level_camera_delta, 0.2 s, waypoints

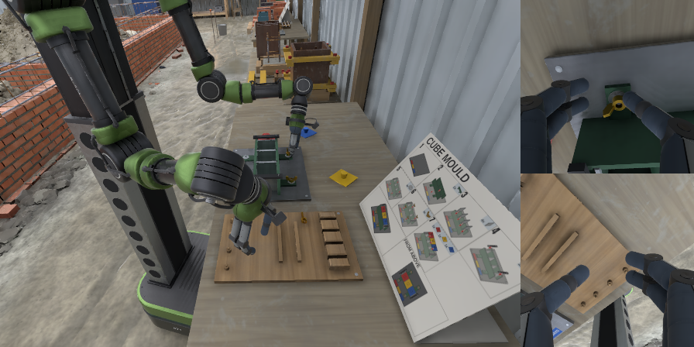R -36 487 404, 0 100 0, -65 0 -76, 39, tips 0 -29 145, 12 28 147, -12 28 146. L 101 600 956, -10 99 2, -22 0 -98, 37, tips 0 26 146, 12 -28 146, -12 -28 146. Base. Camera 1500, -3 60 80, 100 6 0

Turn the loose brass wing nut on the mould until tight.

R500500500500500500499t500500500i500501500m500500500 L472501501501500499502t500503500i500500500m500501500 B500500500
